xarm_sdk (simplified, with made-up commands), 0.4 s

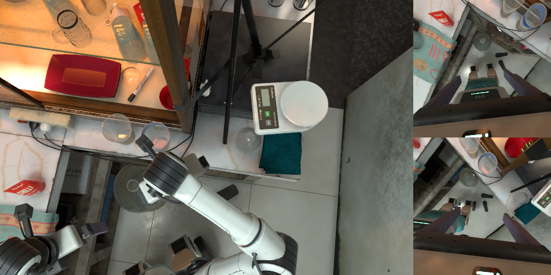R 305 -317 329, 0 0 -100, 0 -100 0, 128. L 303 -35 329, 0 0 -100, 0 -100 0, 128. Camera 225 -353 1136, 18 -10 -98, -50 -87 0
right.set_servo_cartesian([305.5, -317.4, 329.3, -180.0, 0.0, 0.0])
right.set_gripper_position(850)
left.set_servo_cartesian([302.9, -35.1, 329.2, 180.0, 0.0, 0.0])
left.set_gripper_position(850)

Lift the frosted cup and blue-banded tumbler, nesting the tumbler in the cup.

right.set_servo_cartesian([309.4, -316.0, 325.3, -180.7, -1.3, -1.0])
right.set_gripper_position(790)
left.set_servo_cartesian([315.7, -23.9, 328.2, 178.5, -1.5, -1.5])
left.set_gripper_position(730)
